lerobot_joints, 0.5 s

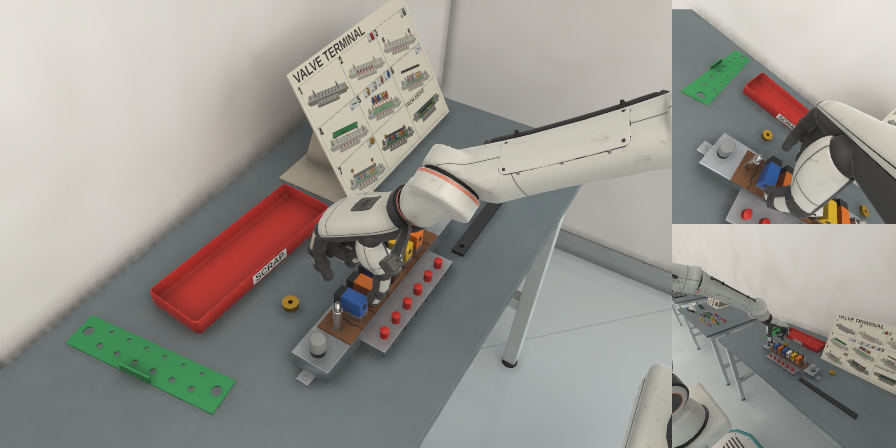R joints -5 7 117 -23 23 18, 637 49 928, 1 -1 -100, 100 -7 1, 42, tips 21 23 176, 21 110 178, 9 62 105, -14 57 94, -30 56 84. Torso joints 449. Base. Camera 310 626 1695, 37 -62 -69, -86 -51 -1
{"j1.pos": -4.9, "j2.pos": 6.6, "j3.pos": 117.5, "j4.pos": -23.1, "j5.pos": 22.7, "j6.pos": 17.7, "grip.pos": 31, "thumb_x.pos": 21.1, "thumb_y.pos": 23.0, "thumb_z.pos": 176.3, "index_x.pos": 21.0, "index_y.pos": 110.2, "index_z.pos": 177.7, "middle_x.pos": 9.0, "middle_y.pos": 61.6, "middle_z.pos": 105.2, "ring_x.pos": -13.7, "ring_y.pos": 57.3, "ring_z.pos": 94.1, "little_x.pos": -30.3, "little_y.pos": 55.6, "little_z.pos": 84.5, "t1.pos": 449.2, "forward.pos": 0.0, "left.pos": 0.0, "turn_left.pos": 0.0}

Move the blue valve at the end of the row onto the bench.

{"j1.pos": -4.1, "j2.pos": 8.5, "j3.pos": 118.7, "j4.pos": -19.9, "j5.pos": 19.0, "j6.pos": 16.1, "grip.pos": 31, "thumb_x.pos": 21.0, "thumb_y.pos": 22.6, "thumb_z.pos": 176.3, "index_x.pos": 21.0, "index_y.pos": 110.4, "index_z.pos": 177.8, "middle_x.pos": 8.2, "middle_y.pos": 61.7, "middle_z.pos": 105.0, "ring_x.pos": -14.2, "ring_y.pos": 57.0, "ring_z.pos": 93.6, "little_x.pos": -30.1, "little_y.pos": 55.6, "little_z.pos": 84.5, "t1.pos": 449.2, "forward.pos": 0.0, "left.pos": 0.0, "turn_left.pos": 0.0}
